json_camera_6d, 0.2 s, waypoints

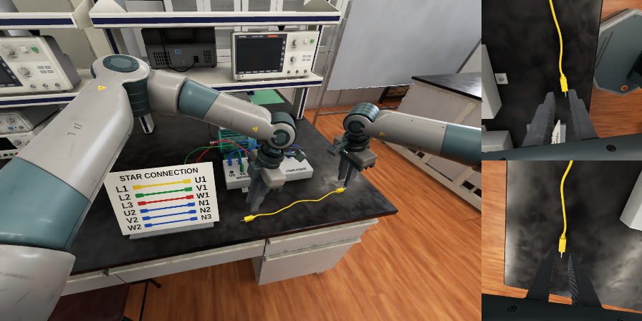R 384 71 656, 22 71 67, -26 -62 74, 23. L 36 135 562, -21 79 57, 32 61 -73, 23. Base. Camera 545, 0 -76 -65
{"right": {"position": [0.384, 0.071, 0.656], "rotation": [-0.938, 0.344, -0.048, -0.265, -0.619, 0.739], "gripper": 0.023}, "left": {"position": [0.036, 0.135, 0.562], "rotation": [0.923, -0.030, 0.383, 0.321, 0.608, -0.726], "gripper": 0.023}, "base": [0.000, 0.000, 0.000]}

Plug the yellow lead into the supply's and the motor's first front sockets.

{"right": {"position": [0.386, 0.072, 0.658], "rotation": [-0.916, 0.400, -0.042, -0.300, -0.612, 0.731], "gripper": 0.023}, "left": {"position": [0.037, 0.149, 0.568], "rotation": [0.911, 0.005, 0.411, 0.324, 0.609, -0.724], "gripper": 0.023}, "base": [0.000, 0.000, 0.000]}
